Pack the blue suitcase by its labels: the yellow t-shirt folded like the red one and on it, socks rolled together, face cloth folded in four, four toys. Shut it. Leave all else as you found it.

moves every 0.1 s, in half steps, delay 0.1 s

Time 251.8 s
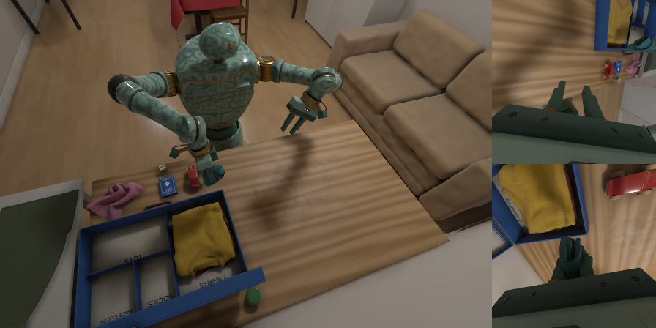C556 R477677353520596481473524593017e407623405 L548664399459587473410457499033e602656466

R460514462486502508500 L530522550510494467500
R460516460486502508500 L529526552510494467500
R462514461486502508500 L530528556510494467500
R464514463487502506500 L528528558510494469500
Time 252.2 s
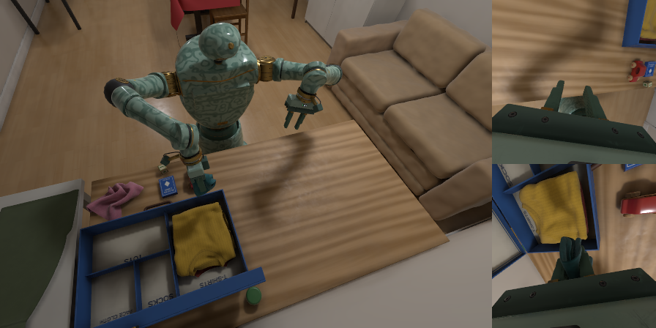C556 R469680344514595472473531591017e403626404 L555670410482596478402480492038e604651472

R473512469489502504500 L522524547509494475500
R482508478491502504500 L514518533507496483503
R490502490 L507508518504498491500
L503502509
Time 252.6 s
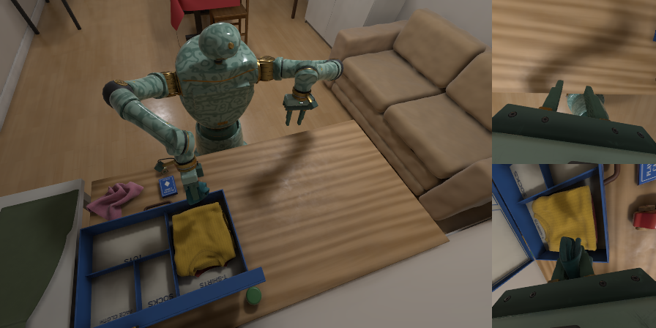C556 R464682338511593465473537589017e402627403 L559674418497598482401495488041e605648477

R500498502
hold
hold
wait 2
B501499500
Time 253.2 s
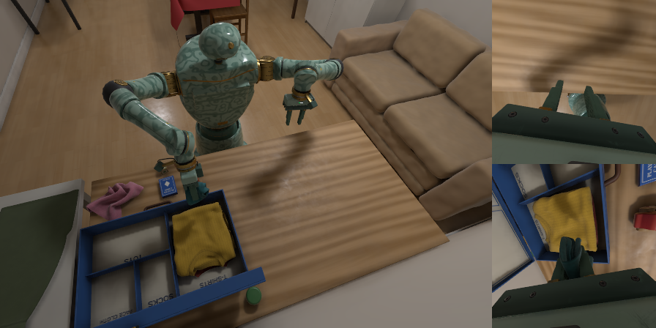C556 R463683338511593465473537589017e401627403 L559675419499599483401497487041e605648477

B503497500
B505494500
B507491500
B509488500
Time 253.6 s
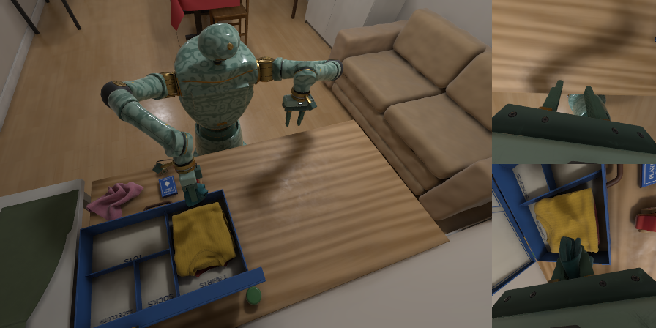C556 R462682336511593465473537589017e400627402 L558675417499599483401497487041e604648476

B511486500
B513484500
B514481500
B516479501
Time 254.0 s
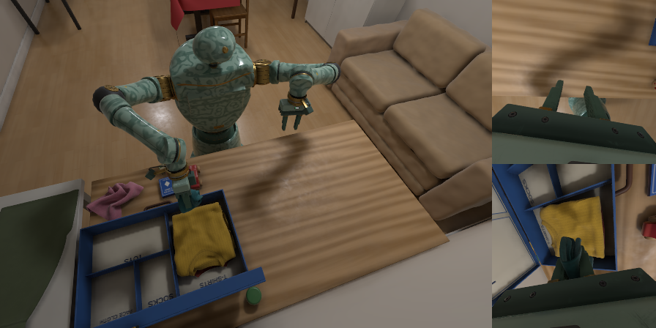C556 R458682330511593465473537589017e396627396 L553675411499599483401497487041e600648470

B517478501
B518477500
B519476500
B520475500
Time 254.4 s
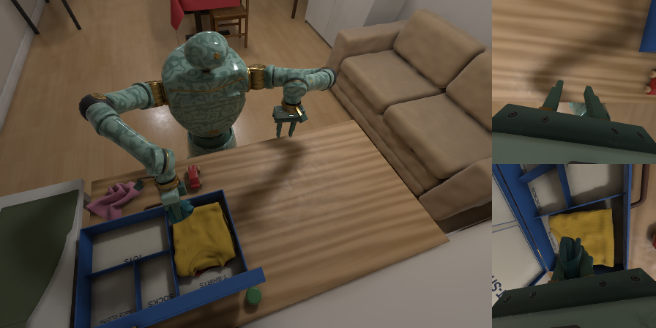C556 R451682320511593465473537589017e390627386 L546675401499599483401497487041e593648461

B521474500
B521473500
B520473500
B520474500
